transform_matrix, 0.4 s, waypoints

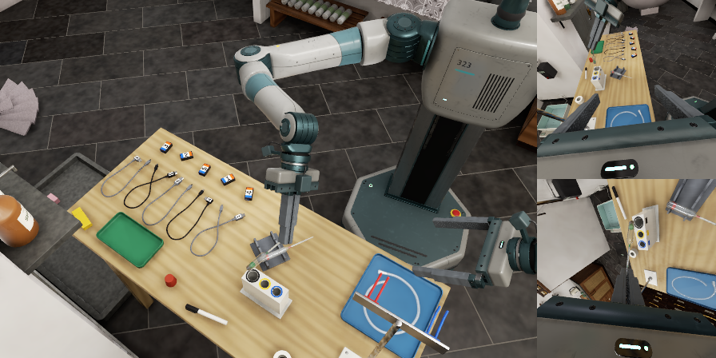R 725 -323 278, 68 17 -72, -68 52 -52, 3. L 632 -16 310, -9 -79 -61, -99 13 -1, 128. Camera 1141 -159 1133, -53 -26 -81, -41 91 -2
right matrix: -0.283 -0.679 0.677 0.725 -0.839 0.517 0.168 -0.323 -0.465 -0.521 -0.716 0.278; gripper: 0.003
left matrix: -0.087 -0.992 -0.092 0.632 -0.603 0.126 -0.788 -0.016 0.793 -0.013 -0.609 0.310; gripper: 0.128

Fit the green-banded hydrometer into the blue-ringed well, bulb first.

right matrix: -0.504 -0.599 0.622 0.776 -0.519 0.786 0.335 -0.321 -0.690 -0.154 -0.707 0.299; gripper: 0.000
left matrix: -0.087 -0.992 -0.092 0.631 -0.602 0.126 -0.788 -0.016 0.794 -0.013 -0.608 0.310
